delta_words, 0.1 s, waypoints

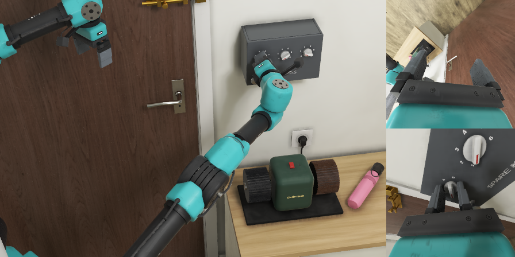R 178 1021 1569, -12 0 99, 57 82 7, 28. L -320 847 1368, 0 100 0, -71 0 71, 94. Camera 2232, -3 64 77, 100 5 0

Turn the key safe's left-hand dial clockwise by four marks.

R right 1 tipaway 0 L right 0
